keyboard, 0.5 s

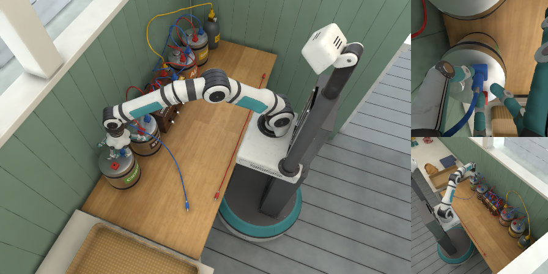R -381 1162 631, -10 99 -1, 15 0 -99, 37, tips 0 -26 146, 113 -37 129, 15 22 146, -15 21 147, -100 -32 140. Base. Camera 1395, 0 86 51, 100 0 0

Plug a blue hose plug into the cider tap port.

> x17 thumb 0 8 0 middle -4 -6 0 ring 4 -5 0 little -5 -1 -4
